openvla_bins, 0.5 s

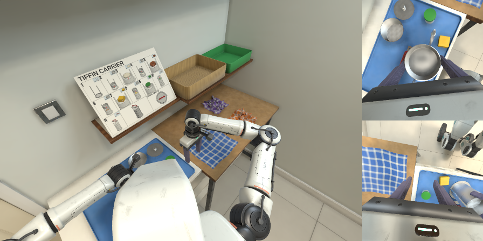R 61 179 859, 5 73 69, -69 52 -50, 74. L -183 308 803, 13 45 88, 97 13 -21, 112. Base. Camera 900, -5 -73 -69

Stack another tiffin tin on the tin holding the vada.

128 128 128 128 128 128 148 128 127 127 128 128 128 255 128 128 128
